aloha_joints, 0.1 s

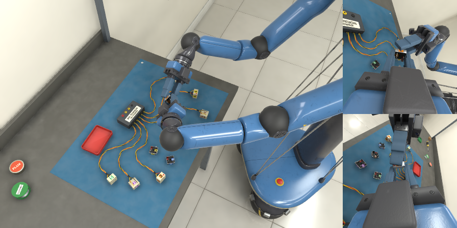R joints -8 31 83 50 -70 -102, 699 34 138, 45 79 -41, 70 -3 71, 28. L joints 4 53 42 67 -100 -42, 693 60 143, -8 -92 -40, -70 -24 68, 28. Torso joints 619. Camera 760 696 1011, -6 -55 -83, -100 10 1
[0.077, 0.926, 0.726, 1.171, -1.750, -0.729, 0.30, -0.140, 0.538, 1.443, 0.875, -1.218, -1.784, 0.30, 0.619]

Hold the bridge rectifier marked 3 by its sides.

[0.076, 0.921, 0.739, 1.172, -1.752, -0.722, 0.45, -0.141, 0.538, 1.443, 0.874, -1.217, -1.783, 0.00, 0.619]
